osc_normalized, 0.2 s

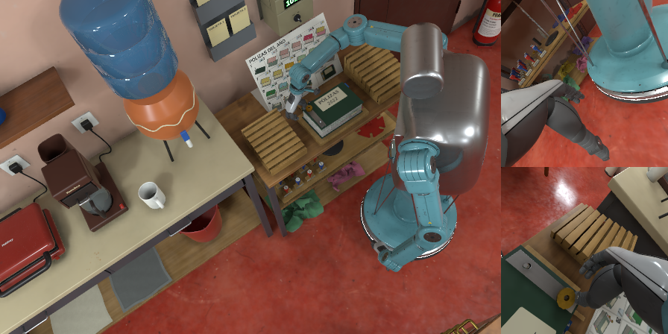R 554 -112 823, -24 -29 -93, 60 70 -37, 36, tips 11 25 123, 24 77 125, 6 77 125. L 104 322 406, -8 12 -99, -57 81 14, 96, tips 15 12 123, 21 -106 124, 4 -106 125. Base. Camera 210 914 2327, 28 -41 -87, -94 -28 -17

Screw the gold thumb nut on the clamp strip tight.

[-0.056, -0.022, 0.003, 0.000, 0.000, 0.000, 0.02, 0.003, -0.024, 0.000, 0.000, 0.000, 0.000, 0.000, 0.000, 0.000, 0.000, 0.000, 0.000, 0.000, 0.000, 0.000, -1.00, 0.000, 0.000, 0.000, 0.000, 0.000, 0.000, 0.000, 0.000, 0.000, 0.000, 0.000, 0.000]
